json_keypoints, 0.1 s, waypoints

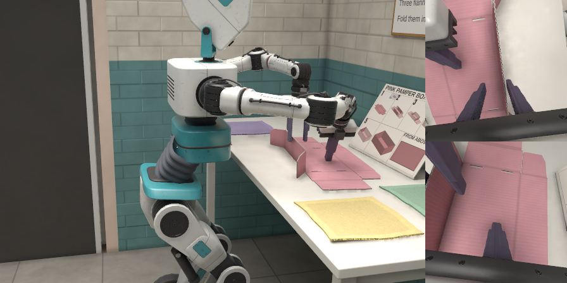R 520 -84 19, 6 42 -90, 99 -13 1, 0. L 422 -8 78, 0 0 -100, -99 13 0, 50. Base. Camera -284 -1582 536, 22 94 -27, 97 -23 1
{"right": {"points": [512.3, -134.3, 127.3, 509.7, -82.3, 18.7, 529.6, -84.8, 18.8]}, "left": {"points": [421.4, -7.5, 197.7, 387.3, -3.3, 77.5, 456.6, -12.1, 77.9]}, "base": [0.0, 0.0, 0.000]}

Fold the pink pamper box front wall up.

{"right": {"points": [512.4, -133.9, 121.3, 508.2, -82.5, 12.5, 528.3, -84.9, 12.4]}, "left": {"points": [394.2, -4.4, 187.0, 359.1, 0.1, 67.2, 428.4, -8.8, 66.9]}, "base": [-0.1, 0.0, 0.000]}
